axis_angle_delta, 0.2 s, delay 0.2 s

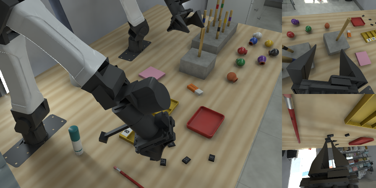R 410 -212 37, 55 26 -80, -42 91 1, 14. L 305 358 138, 71 -40 -58, -50 -87 -2, 75. Camera 565 -587 576, -36 68 -64, 88 48 0

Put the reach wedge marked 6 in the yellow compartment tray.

right position: -2.5 8.0 2.2; rotation: 0.01 -0.02 1.00 14.4; gripper: 0.4
